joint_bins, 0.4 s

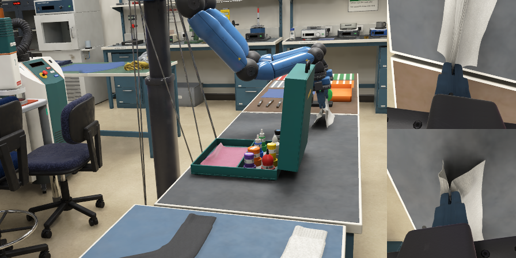R joints -24 33 69 -5 -94 124, 617 -3 104, 16 -3 -99, -97 18 -16, 2. L joints -2 31 72 1 -94 -98, 653 189 104, 16 -3 -99, -97 19 -16, 2. Torso joints 737. Base. Camera 373 -2007 586, -17 95 -28, 99 15 -6

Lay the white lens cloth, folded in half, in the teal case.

120 105 200 111 101 119 0 126 100 205 131 105 139 0 128 128 128 128
